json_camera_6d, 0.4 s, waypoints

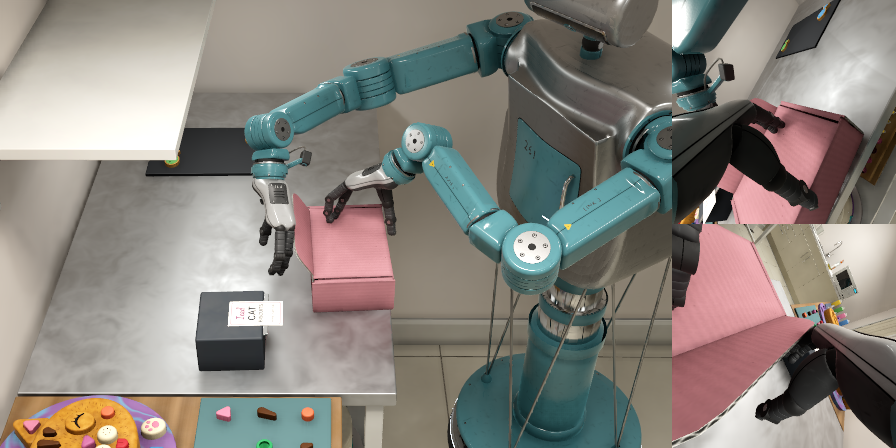R -119 54 1693, -25 83 49, 34 55 -76, 76, tips 15 1 124, 21 92 126, 4 92 125. L 49 -4 1746, -9 86 50, 93 24 -26, 96, tips 15 12 123, 22 -103 125, 4 -106 125. Base. Camera 2015, 0 -80 -60
{"right": {"position": [-0.119, 0.054, 1.693], "rotation": [0.907, 0.019, 0.420, 0.341, 0.551, -0.761], "gripper": 0.076, "thumb": [0.015, 0.001, 0.124], "index": [0.021, 0.092, 0.126], "middle": [0.004, 0.092, 0.125]}, "left": {"position": [0.049, -0.004, 1.746], "rotation": [0.344, -0.445, 0.827, 0.935, 0.243, -0.259], "gripper": 0.096, "thumb": [0.015, 0.012, 0.123], "index": [0.022, -0.103, 0.125], "middle": [0.004, -0.106, 0.125]}, "base": [0.000, 0.000, 0.000]}

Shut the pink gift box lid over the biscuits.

{"right": {"position": [-0.115, 0.068, 1.700], "rotation": [0.906, 0.026, 0.422, 0.338, 0.553, -0.762], "gripper": 0.076, "thumb": [0.016, 0.001, 0.124], "index": [0.021, 0.093, 0.125], "middle": [0.004, 0.092, 0.125]}, "left": {"position": [0.049, -0.003, 1.746], "rotation": [0.345, -0.445, 0.827, 0.935, 0.238, -0.262], "gripper": 0.096, "thumb": [0.015, 0.011, 0.123], "index": [0.021, -0.107, 0.123], "middle": [0.004, -0.107, 0.125]}, "base": [0.000, 0.000, 0.000]}
